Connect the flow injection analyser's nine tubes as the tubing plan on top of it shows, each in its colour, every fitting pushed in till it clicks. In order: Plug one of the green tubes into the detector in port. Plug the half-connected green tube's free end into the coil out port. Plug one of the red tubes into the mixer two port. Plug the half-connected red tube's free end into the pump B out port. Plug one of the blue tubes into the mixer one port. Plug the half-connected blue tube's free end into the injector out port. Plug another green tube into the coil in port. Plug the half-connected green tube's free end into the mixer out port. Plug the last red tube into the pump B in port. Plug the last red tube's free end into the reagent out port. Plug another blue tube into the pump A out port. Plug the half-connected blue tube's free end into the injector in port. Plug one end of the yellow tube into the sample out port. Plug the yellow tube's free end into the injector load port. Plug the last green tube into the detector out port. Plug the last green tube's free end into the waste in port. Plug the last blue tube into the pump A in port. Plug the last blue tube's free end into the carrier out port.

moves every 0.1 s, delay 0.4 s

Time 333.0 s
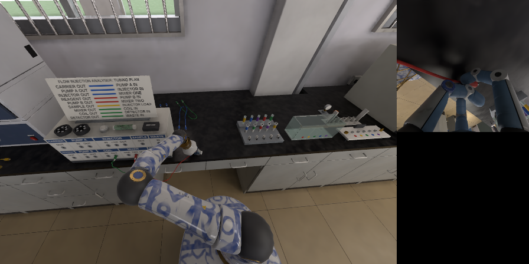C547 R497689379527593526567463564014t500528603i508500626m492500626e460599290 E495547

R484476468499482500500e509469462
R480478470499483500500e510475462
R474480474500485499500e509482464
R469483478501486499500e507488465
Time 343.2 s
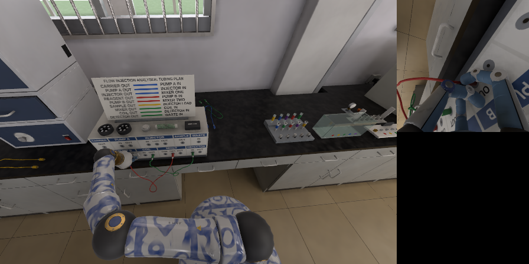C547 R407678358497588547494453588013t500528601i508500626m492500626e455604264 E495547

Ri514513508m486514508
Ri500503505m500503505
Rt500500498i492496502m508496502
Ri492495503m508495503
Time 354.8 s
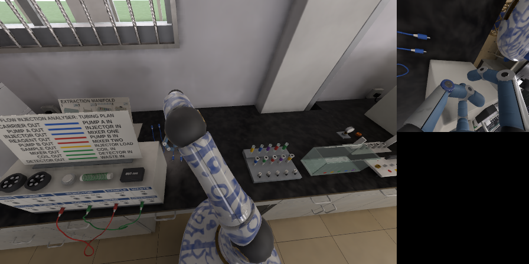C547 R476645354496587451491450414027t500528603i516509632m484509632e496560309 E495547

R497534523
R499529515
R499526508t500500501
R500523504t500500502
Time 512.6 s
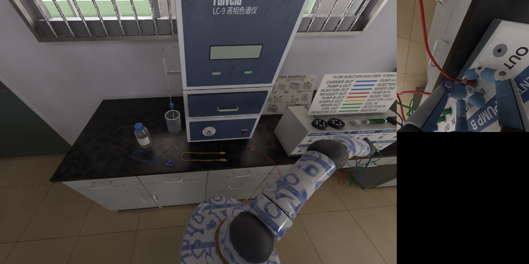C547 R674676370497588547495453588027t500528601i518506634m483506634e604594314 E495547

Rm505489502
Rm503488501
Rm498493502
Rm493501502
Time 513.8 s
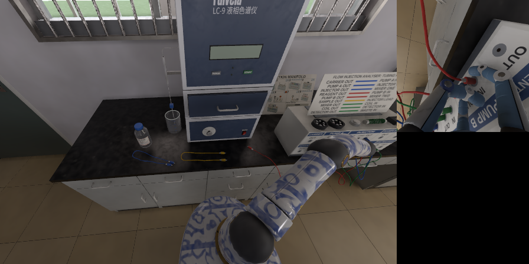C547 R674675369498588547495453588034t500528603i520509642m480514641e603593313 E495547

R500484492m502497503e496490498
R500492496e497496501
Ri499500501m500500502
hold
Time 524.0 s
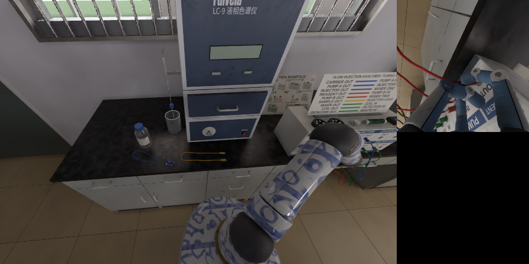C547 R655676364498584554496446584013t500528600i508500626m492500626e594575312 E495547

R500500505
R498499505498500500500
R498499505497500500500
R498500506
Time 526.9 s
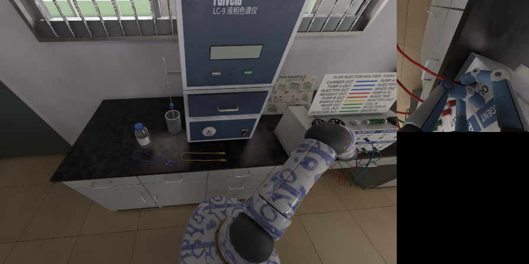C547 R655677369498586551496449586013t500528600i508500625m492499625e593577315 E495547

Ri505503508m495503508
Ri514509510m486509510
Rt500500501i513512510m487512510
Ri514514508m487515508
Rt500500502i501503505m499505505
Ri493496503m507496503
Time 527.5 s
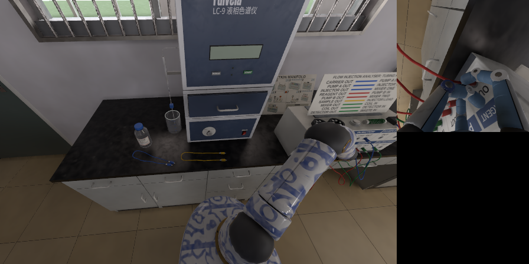C547 R655677369498586551496449586014t500528600i509500627m491500627e593577315 E495547

Ri492495503m508494503
Ri493496502m507495502
Ri497499503m503498503
Ri500500504m500500504
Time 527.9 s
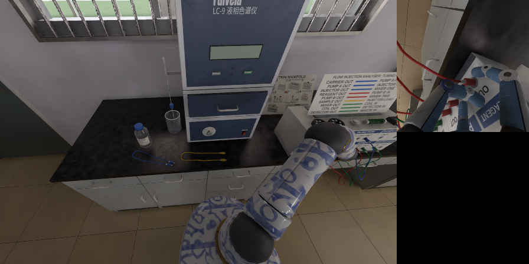C547 R655677369498586551496449586038t500528602i523513639m477514639e593577315 E495547

Ri502501504m498501504
hold
R500499499
R500493498
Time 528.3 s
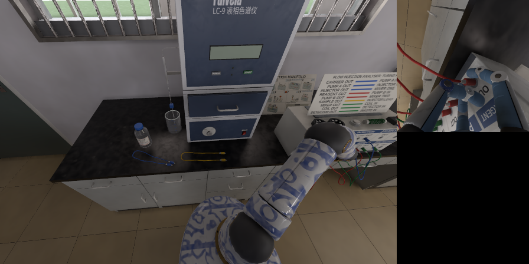C547 R655677369498586551496449586025t500528603i514508643m486508642e593577315 E495547

R501486497
R500482495
R500481493
R501480490e494489496
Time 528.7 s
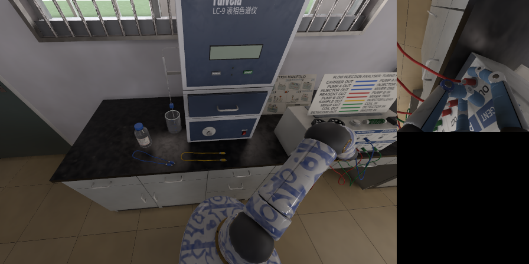C547 R655677369498586551496449586028t500528603i517509646m484509646e593577315 E495547

R501479490
R500487494
R500495498
hold
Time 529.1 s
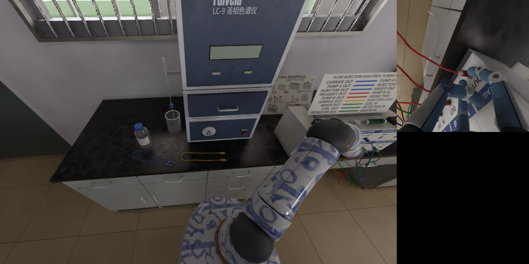C547 R655670367498586551496449586028t500528603i517509646m484509646e591573313 E495547

hold
hold
hold
R489497496498501500500t500475526i488493486m511493486
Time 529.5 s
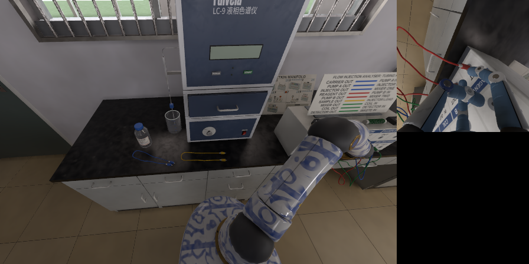C547 R656664364498586551496449586028t500528603i517509646m484509646e590569312 E495547

R478493491497503500500t500466527i493496486m507496486
R467489488495505500500t500465521i502501489m499501489
R459488487494507500500t500479508m493505497
R452490492493508501500t500482507i504504498
R448493498492508501500t500490504
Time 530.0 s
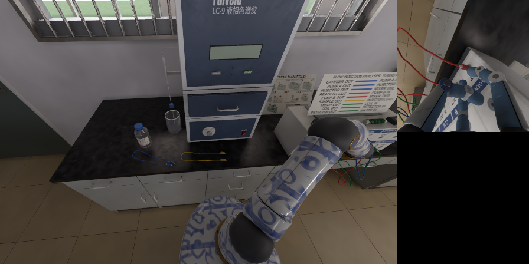C547 R654664363498587550496450587019t500523610i513507643m487507643e588568312 E495547

R447498506491507501500e457483505
R446501513491507502500t500498500e458489509
R445503516492508502500t500500499e459493509
R446503516492508501500
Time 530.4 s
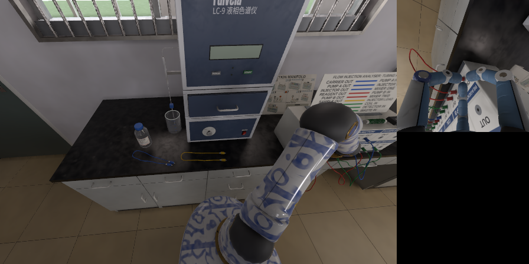C547 R640660358502589545503455589012t500489631i514507632m486508633e574555310 E495547

R445503515492508501500
R446502514493508502500
R445502510494510502500
R445501505496512501500
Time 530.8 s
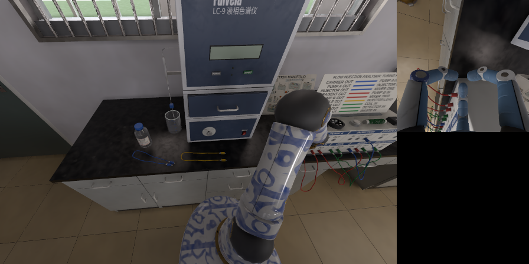C547 R615660362505594533516467593020t500482633i515509632m485509633e556550312 E495547

R444500501497514501500
R444500499498516501500e457499490
R445500499499516501500e457501489
R443500499499516502500e458503487
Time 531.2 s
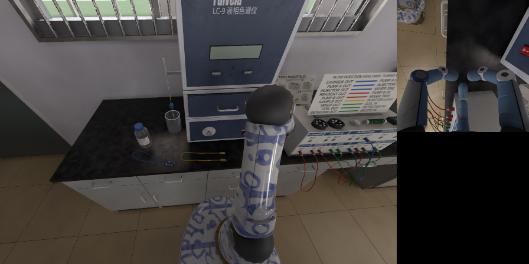C547 R591661367507597522529477593020t500482633i515509632m485509633e539548313 E495547

R444500498498516502500
R444500498498516501500
R444500498499516501500
R445500498499516500500
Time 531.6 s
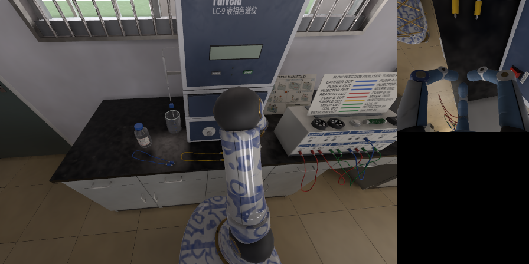C547 R570662367510598518547480586020t500482633i515509632m485509633e521547308 E495547

R444500498500517499500
R443501498501517498500e454521479
R443502498502518496500
R444502498502519494500
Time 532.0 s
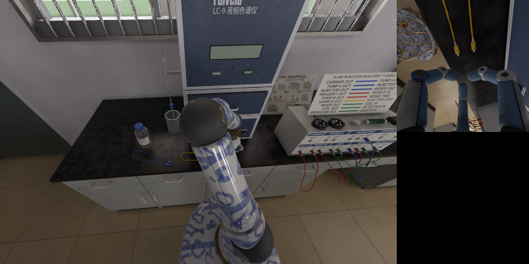C547 R543661365512598513568482571020t500482633i515509632m485509633e504550302 E495547

R443503497502519493500
R444503497503519493500
R444503497503519494500
R444502498503519494500
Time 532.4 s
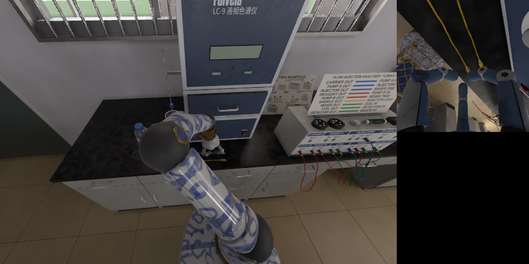C547 R519662364519598510583479552020t500482633i515509632m485509633e485559292 E495547

R445503498502518494500e479538495
R449505498502517494500
R456508498501514495500
R464510499501511496500
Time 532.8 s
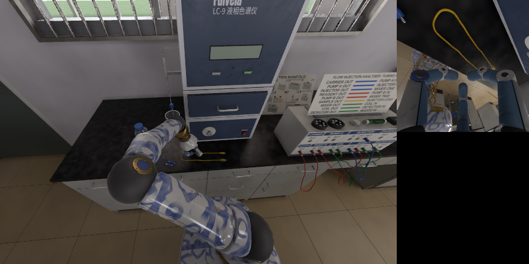C547 R495663362531595506591468526020t500482633i515509632m485509633e469574283 E495547

R468513500500508496500
R471515500500506497500
R472516501500506497500
R472516501499506496500
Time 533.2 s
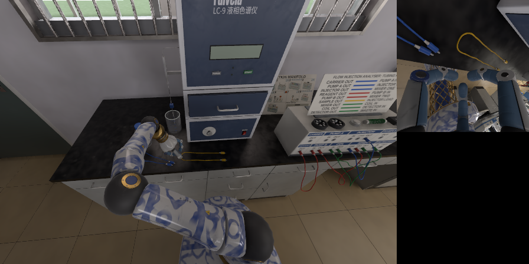C547 R476664361541591501591459504020t500482633i515509632m485509633e461589283 E495547

R473516501499505496500
R477515500499504498500
R487508500500503499500
R496502501
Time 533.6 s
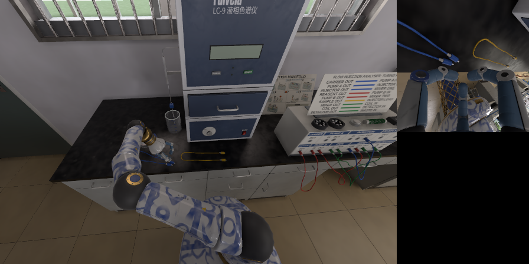C547 R462670360547588497588453493020t500482633i515509632m485509633e460599288 E495547

hold
hold
Rt500510507
Rt500515501
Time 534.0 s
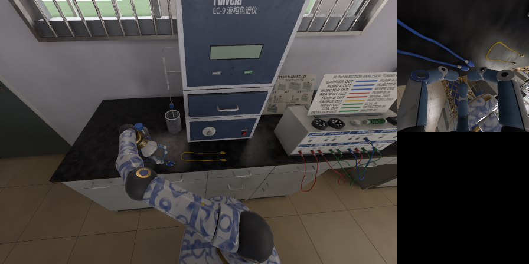C547 R451676360552585493584448487020t500482633i515509632m485509633e461608296 E495547

Rt500522490
Rt500523484
Rt500521482
Rt500519480
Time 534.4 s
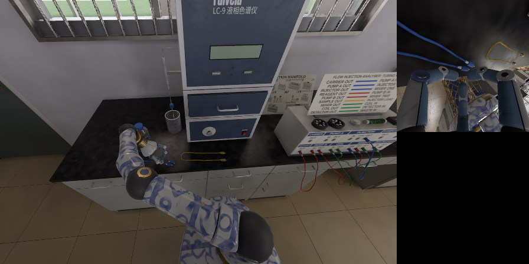C547 R451676360551585493584448487019t500482633i515509632m485509633e461608296 E495547

Rt500516481
hold
Rt500504494
hold
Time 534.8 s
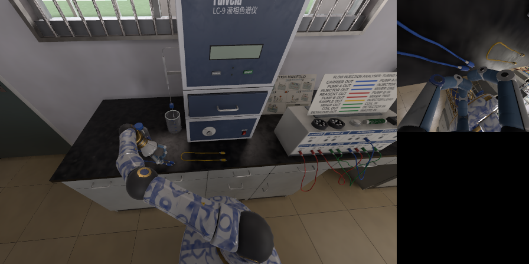C547 R451676360551586493585448487014t500509624i515509632m485509633e461608296 E495547

hold
R502508497
R503517494
R502522493500501500500
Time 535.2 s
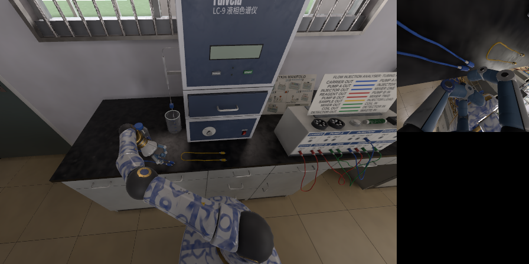C547 R451676360551586493585448487026t500528603i515509632m485509633e461608296 E495547

R502523495e497514497
R501519498
R501514499t500500499
R504507500t500500498
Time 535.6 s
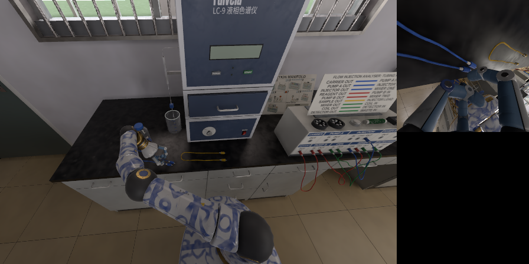C547 R451678359551586493585448487026t500528602i515509632m485509633e460609295 E495547

R507503501t500500499
R506500501
Rt500500501
Rt500500501
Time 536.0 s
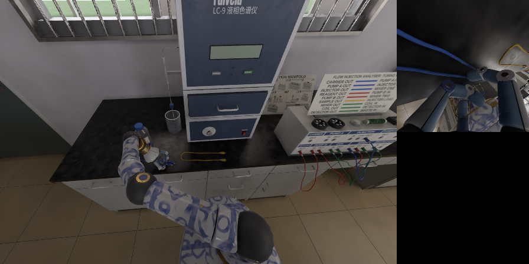C547 R452687358551585492584448486026t500528602i515509632m485509633e460614294 E495547

Rt500500501
Rt500500501
hold
Ri492495502m508495502
